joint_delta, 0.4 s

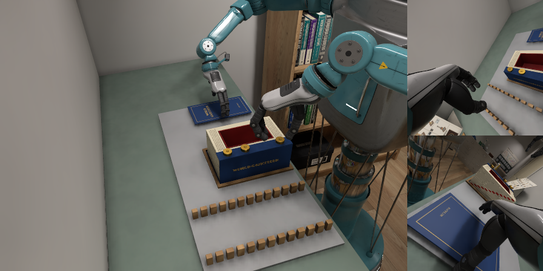R joints 81 59 -104 83 129 -53 -88, 444 -296 38, 0 2 -100, 1 100 2, 96, tips 15 -30 113, 21 123 113, 4 124 114. L joints 113 62 -92 115 85 -66 31, 483 228 311, 0 0 -100, -90 43 0, 35, tips 16 -22 124, 24 -72 126, 7 -72 125. Torso joints 359. Base. Camera 756 698 748, -18 -75 -64, -96 28 -5

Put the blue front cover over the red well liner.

R484490504484503505488500t500500500i500500500m500500501 L500500500500500500500501t500500500i500500500m500500500 B500500500
